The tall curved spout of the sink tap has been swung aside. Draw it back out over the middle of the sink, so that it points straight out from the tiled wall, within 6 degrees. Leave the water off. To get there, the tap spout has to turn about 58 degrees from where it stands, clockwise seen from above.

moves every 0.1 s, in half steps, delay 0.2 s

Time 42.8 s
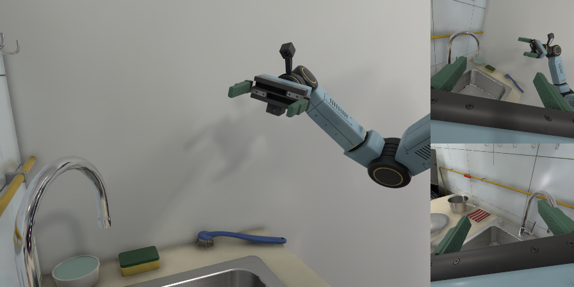C512 R515516408447507415417472549110e600560450 L558503319432508573572489569110e607565247

hold
R487504498504502499500
R466510498509504495493
R442518495514506490500
R423526494521510485494
R415528495526514484500
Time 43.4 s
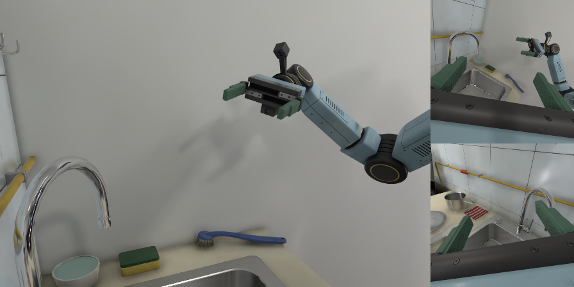C512 R510518407446512417418472550103e599558451 L558503319432508573572489569110e607565247

R415528495526516484493
R421526495526514484500
R426524498526514484500
R434522502523514485493e456422505
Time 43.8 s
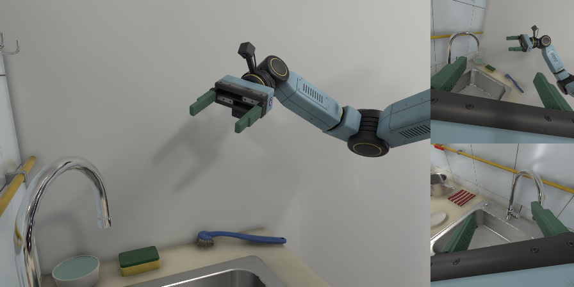C512 R492524405442534426419473552090e589543457 L558503319432508573572489569110e607565247

R443520505521512487500e452456487
R449518505519512488500e448488472
R446520502519512486494e437506457
R437524498523512485500
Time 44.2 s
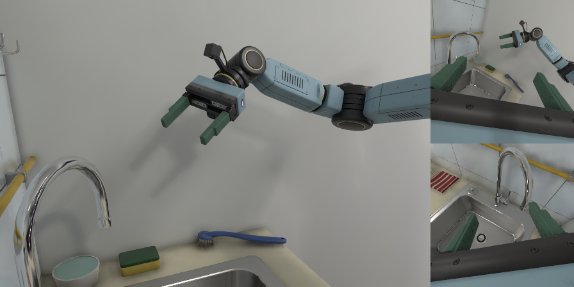C512 R478529405441553439420473554083e579527458 L558503319432508573572489569110e607565247

R430524498526514484493
R432522498526514482500
R436522497526514482500
R441522497524512484500
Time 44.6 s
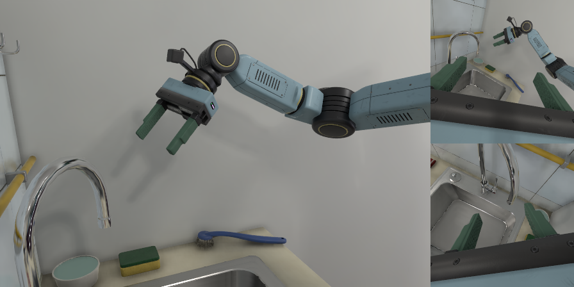C512 R464534405444569455422473556070e563528446 L557503319432508573572489569110e607565247

R451518496521510487500
R465514496516508491500
R482508497509506495497
R494504500504502499500
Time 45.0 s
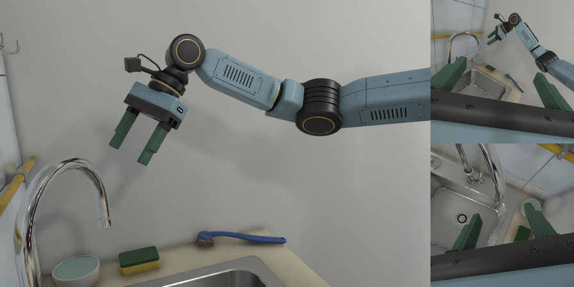C512 R452538404449581472423472557070e549522430 L557503319432508573572489569110e607565247

hold
hold
hold
hold
hold
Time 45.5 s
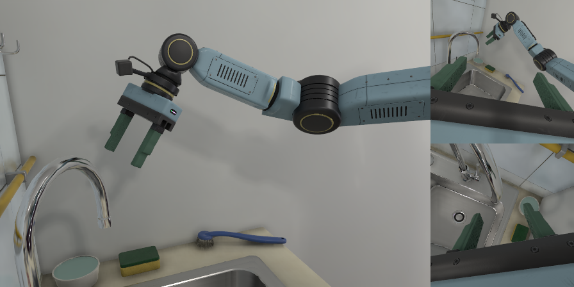C512 R450539404450583475424471558067e547520426 L558503319432508573572489569110e607565247

R491508492
R480516481498500501493
R465526469499500502500
R457532463499500502492
R457532461499500502500
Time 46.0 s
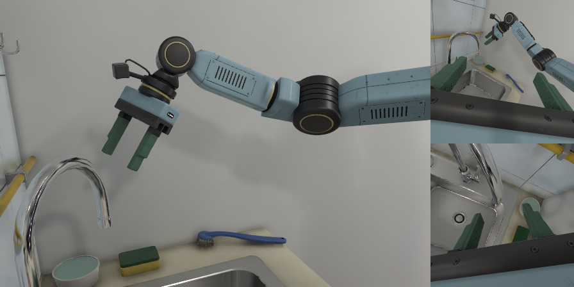C512 R448540402450583474424471558060e546520424 L558503319432508573572489569110e607565247

R460530464499502502492
R469524474
R480514481
R489506491
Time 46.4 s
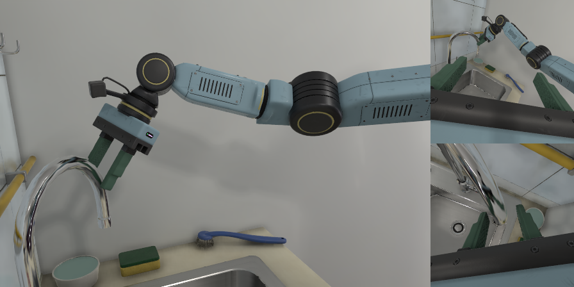C512 R439547394448581474424471559044e541518411 L558503319432508573572489569110e607565247

hold
hold
R501500502500500500460
R501500502500500500460
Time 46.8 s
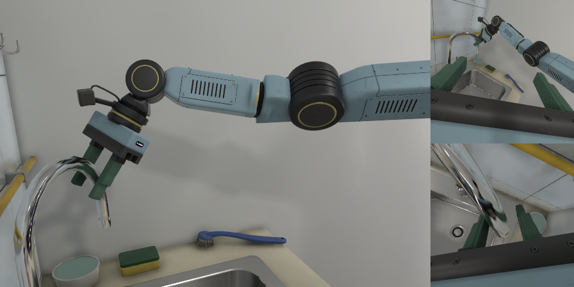C512 R436549391448581474425471559044e539514405 L558503319432508573572489569110e607565247

R500500500500500500463
hold
hold
hold
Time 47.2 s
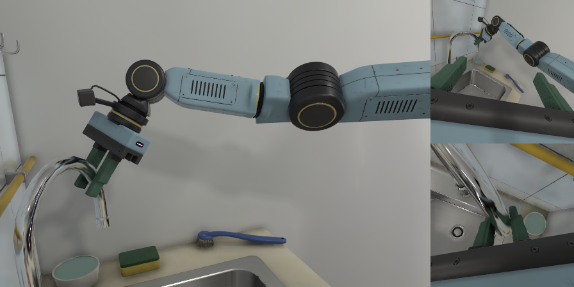C512 R436550391448581474425471559024e539514405 L558503319432508573572489569110e607565247

R507498502500508500500
R520498498500516500500
R534498494501524502500
R543498489501530502500
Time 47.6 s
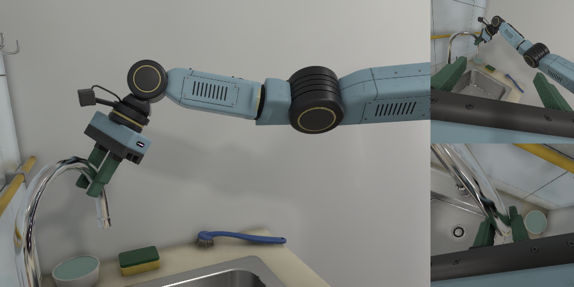C512 R438550391448582476427472562023e540516407 L557503319432508573572489568110e607565247

R545498484501532502500e523534547
R544498480502530501500e518526530
R540498473502528501500e510546491
R537496470503526503500e503578443
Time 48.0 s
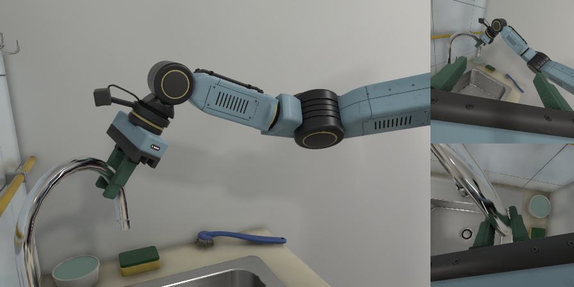C512 R447550388444582488444472578023e545527418 L557503319432508573572489568110e607565247

R536496466502528501500e502586405
R534498462502530501500e505574388
R533498458502532501500e507556381
R530498455502532501500e511538378
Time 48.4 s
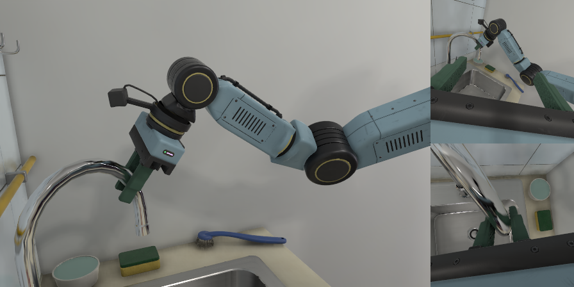C512 R456550384442582503464472589023e547541409 L557503319432508573572489568110e607565247

R528498454502530499500e514522376
R525498451502528499500e517508378
R522498449502528499500e521496377
R518498449502526499500e525482377
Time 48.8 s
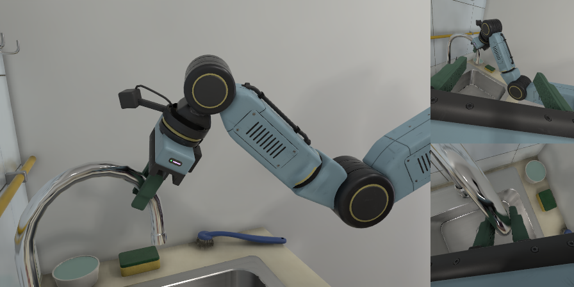C512 R463550378445581518489472595023e549551384 L558503319432508573572489569110e607565247

R509496455502518499500e523472397
R503498463502510499500e518472423
R498498473502502499500e510480457
Re503488482
